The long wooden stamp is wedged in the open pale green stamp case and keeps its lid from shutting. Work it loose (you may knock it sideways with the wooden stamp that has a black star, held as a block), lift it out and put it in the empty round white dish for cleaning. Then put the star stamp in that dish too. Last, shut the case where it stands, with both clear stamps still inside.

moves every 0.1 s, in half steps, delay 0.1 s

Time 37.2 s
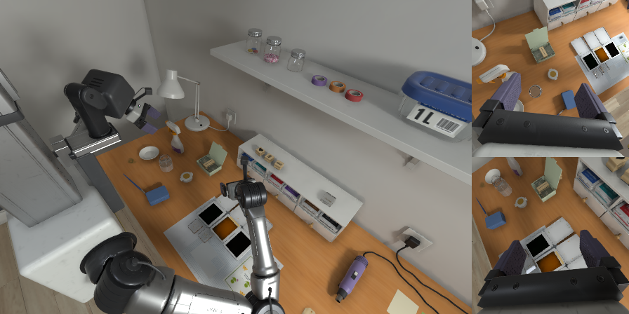C546 R510665375475567570595503532094e531680276 L425641434569572510513502401094e335658459

hold
R500496500 L500496500
R500486500e500486500 L500486500e500486500
R500472500e498472499 L500474500e498472499
R500460500e498460499 L500460500e498460499
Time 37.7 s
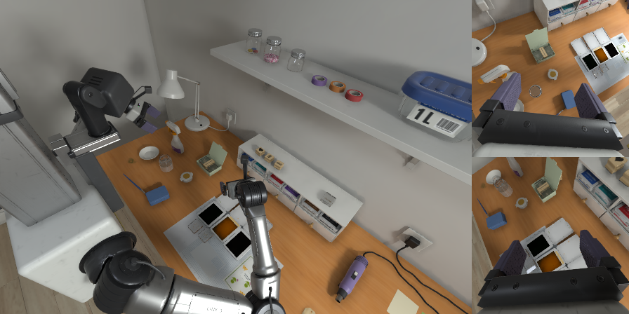C546 R510661375475567570595503532094e531677276 L425638434569572510513502401094e335655459

R500452500e502454501 L500452500e502452501
R500446500e504452505 L500446500e508452503
R500452500e503456502 L500452500e506458502
R500462500e500460500 L500460500e502462501
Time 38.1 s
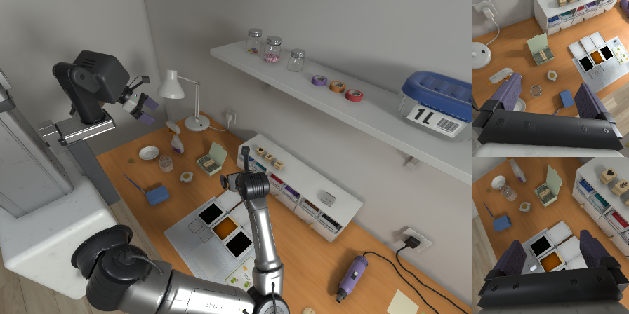C546 R510650375475567570595503532094e531667276 L425627434569572510513502401094e336645459

R500464500e498462499 L500464500e500462500
R500458500e500458500 L500458500e500458500
R500458500e500458500 L500458500e500458500
R500462500e500462500 L500462500e498460499
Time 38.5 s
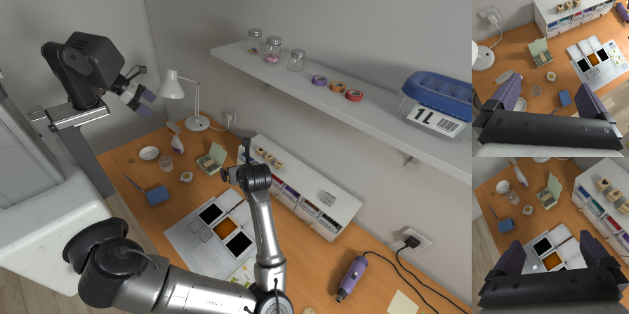C546 R510642375475567570595503532094e531658276 L425618434569572510513502401094e336636459

R500464500e498464499 L500464500e498462499
R500460500e500458500 L500460500e500460500
R500458500e500458500 L500460500e500460500
R500464500e498462499 L500464500e497462498
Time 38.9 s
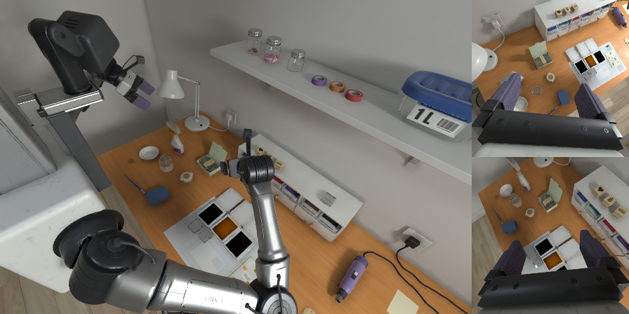C546 R510633375475567570595503532094e531649276 L425610434569572510513501401094e336627459

R500476500e496468495 L500474500e491466495
R500488500 L500488500e492480497
hold
hold
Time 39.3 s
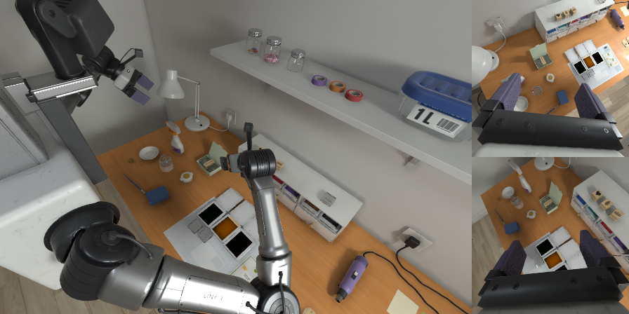C546 R510630375475567570595503532094e531645275 L425607434569572510513501401094e335623459

hold
hold
R494514511500498500476 L509514502500498500460
R487530523502496501500 L519532502499494502460
R482548537504496501500 L530552503498490503460
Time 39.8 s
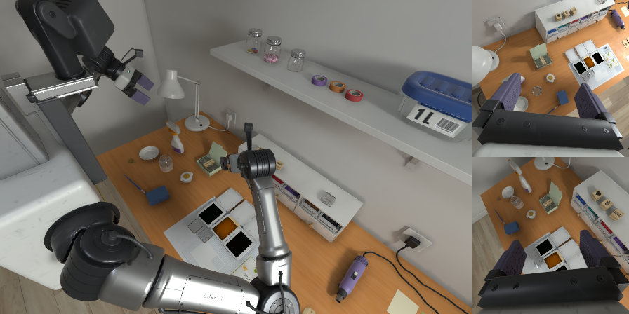C546 R509632376474567570594503533094e530647277 L426609434569572511514501401094e336625459

R479560547504494501500 L539566505498486503500
R474570553504494501500 L546576505498484506500
R470576558506492502500 L549584505498482506460
R471580561506492502500 L551586506496482505463
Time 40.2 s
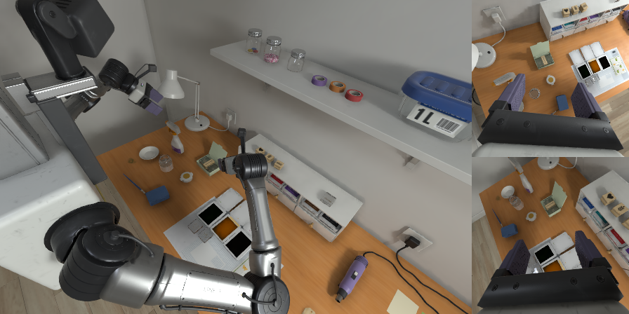C546 R504646387470564571593503537071e525657284 L435624435565575516524500403072e345634459

R471580561506492502500 L549588505496482505500
R469578560506494502500 L548586507498482506500
R470578558504494501500 L551586506498482506500
R472578559506492499500 L551588506498482503500
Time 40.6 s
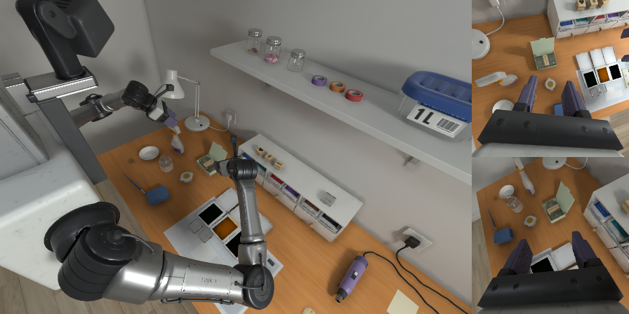C546 R497663400465561571590503543070e518666293 L446643436559578523537499407039e355646456

R474578560506492502500 L551588506498482503500
R474580560506492502500 L548588507498482506500
R474580560506492502500 L550586508498484506500
R478580561506494502500 L548588509496484505500
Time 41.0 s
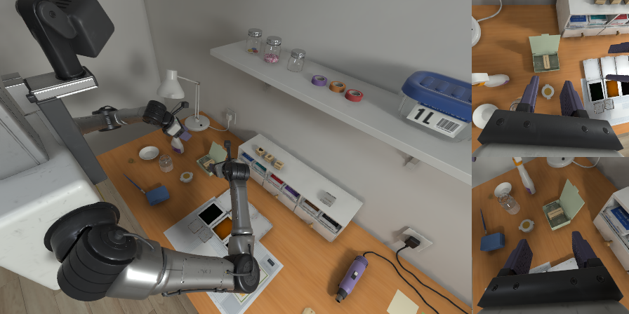C546 R491681414459558571587502549070e510673302 L457663437552580529549499413039e363657451

R481578561504494501500 L545588514496482505500
R486574560504494501500 L543590520498482506500
R491566554504494501500 L540588523498482506500
R495550539504496501500 L533584526498482503500
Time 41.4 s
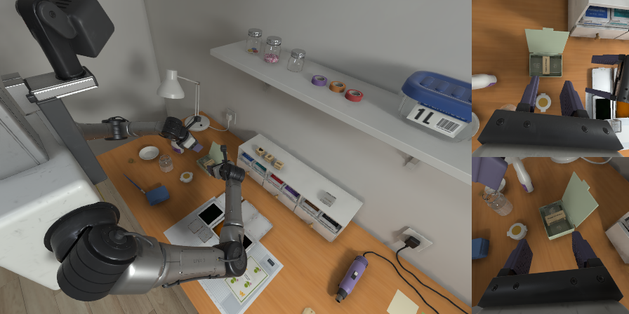C546 R487697427455554571585501553070e502677314 L467682441545583533560500420039e371666444

R498532526503498500500 L529574525498486503500
R499518514 L520556520498490503500
R501508508 L513536515499492502500
L507520510
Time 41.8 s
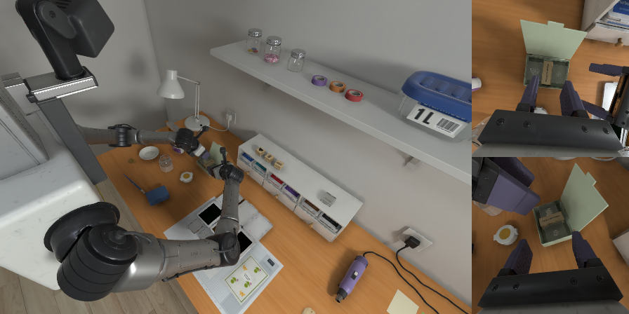C546 R487704432453553571584500555070e499677318 L473697446539585536568500427039e375670441

L504510505500498500500
hold
R503500500502498501500
hold
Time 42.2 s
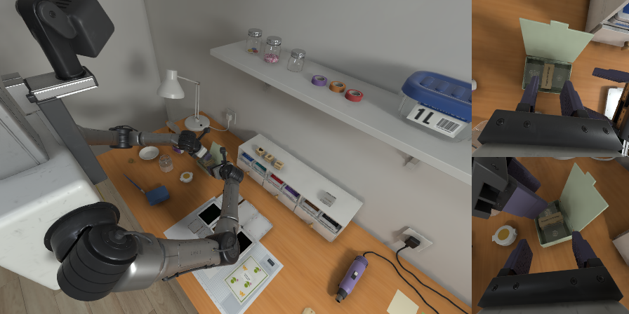C546 R487704432453553571584500555070e499677318 L473699446539585536569500427039e375670440

R500500500500500500500
hold
hold
R493504512505500504500 L500506503496500505500
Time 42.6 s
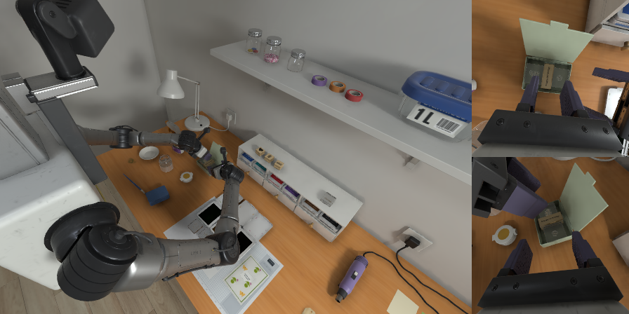C546 R487704432453553571583500555070e499677318 L473698446539585536569500427039e375670440

R485510526511500506500 L502512504491500508500
R478512536514500508500 L505520506487500513500
R474514540514502511500 L507528508483500519500
R474516540514502511500 L507532508480500523500
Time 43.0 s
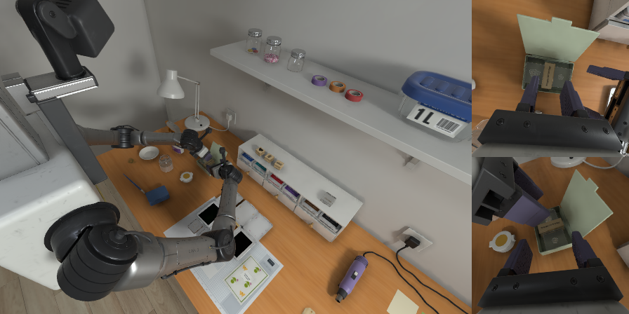C546 R483706438450545575583500555070e493679324 L474702447532590530569500427039e380669440

R475516539515500509500 L507534508477500523500
R481518531512500507500 L507534508477500523500
R486522522509500505500 L505534506479500521500
R494518511 L505536504486500515500
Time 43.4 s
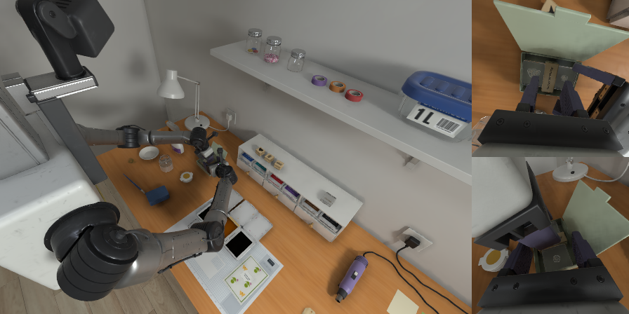C546 R479710446448534579583500555070e484680331 L476709449515598514569500427039e388668439

R499514502 L502538501
R501514496 L500528500499500502500
R498514496 L500516500
R498512496 L500508500
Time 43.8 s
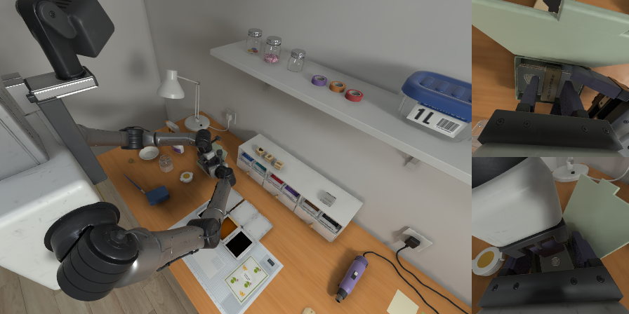C546 R478713446448532579583500555070e483680332 L476716449510599510569500427039e390669437

L498506499
L497504498
hold
L497504498500500500461
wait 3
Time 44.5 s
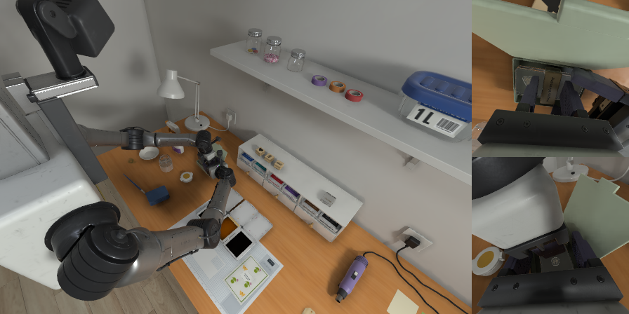C546 R478713446448532579583500555070e483680332 L476717449510599510569500427039e390669437

hold
hold
hold
hold
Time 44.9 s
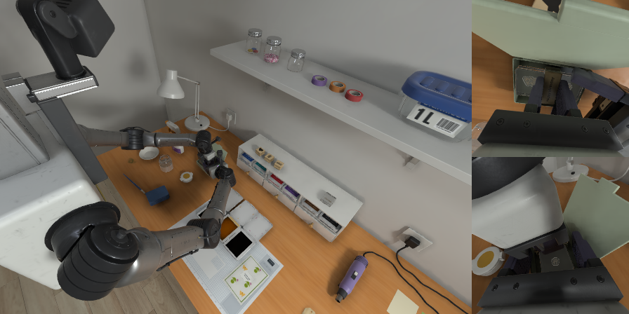C546 R478713446448531579583500555070e483680332 L476717449511599510569500427025e390669437

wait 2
R496514495
R498520493
R496524492
R496530489
R495534486
R495538486
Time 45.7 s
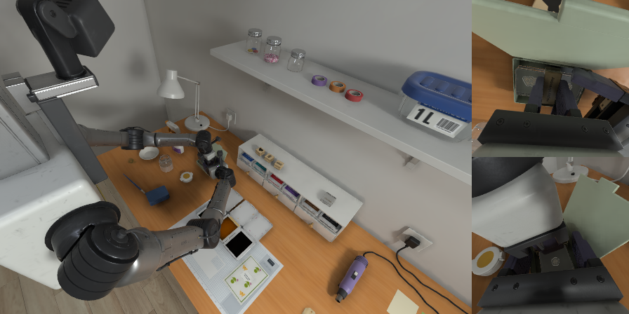C546 R478713446447530580583500555070e482681332 L476717450510599510569500427025e390669437

R494540485
hold
hold
R494542485 L498498499
